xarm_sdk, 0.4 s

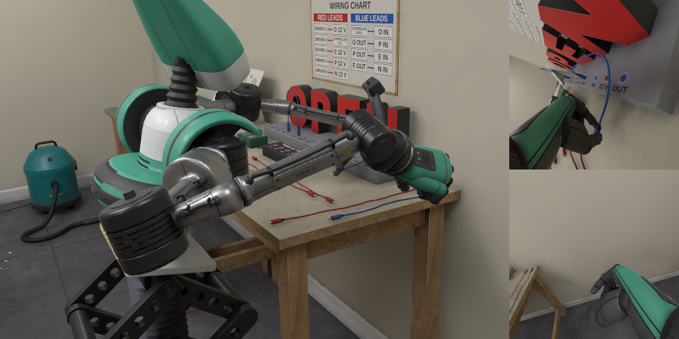R 344 -426 252, 33 61 -72, 87 -49 -1, 11, tips 15 28 124, 15 66 125, 6 44 74, -10 40 66, -22 39 59. L 641 250 38, -25 27 -93, -51 -85 -11, 1, tips 13 -34 124, 16 -56 125, 7 -45 63, -10 -42 56, -22 -42 51. Base. Camera -262 -1087 578, 40 86 -31, 90 -44 -6
right.set_servo_cartesian([344.0, -426.3, 252.1, -178.9, -43.9, 60.0])
right.set_gripper_position(101)
right.move_thumb(15.1, 28.4, 124.0)
right.move_index(15.4, 66.0, 125.5)
right.move_middle(6.1, 43.6, 74.4)
right.move_ring(-9.5, 40.1, 65.8)
right.move_little(-21.5, 38.7, 59.2)
left.set_servo_cartesian([641.5, 250.4, 38.1, -173.3, 20.4, -28.9])
left.set_gripper_position(12)
left.move_thumb(13.2, -33.8, 124.4)
left.move_index(16.1, -55.5, 125.2)
left.move_middle(6.6, -44.8, 63.1)
left.move_ring(-9.7, -41.8, 56.4)
left.move_little(-21.7, -41.5, 51.2)
base.move(0.0, 0.0, 0.0)

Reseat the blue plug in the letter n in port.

right.set_servo_cartesian([345.1, -424.2, 252.0, -178.9, -43.9, 60.1])
right.set_gripper_position(104)
right.move_thumb(15.1, 28.5, 124.0)
right.move_index(15.6, 66.2, 125.6)
right.move_middle(6.0, 43.5, 74.5)
right.move_ring(-9.5, 39.7, 65.1)
right.move_little(-21.4, 38.7, 59.2)
left.set_servo_cartesian([651.2, 273.3, 86.4, -173.8, 5.4, -30.0])
left.set_gripper_position(0)
left.move_thumb(17.0, -44.2, 121.4)
left.move_index(17.7, -48.3, 122.4)
left.move_middle(6.6, -44.8, 62.9)
left.move_ring(-10.7, -42.7, 55.4)
left.move_little(-21.4, -41.6, 51.1)
base.move(0.0, -0.1, 0.0)
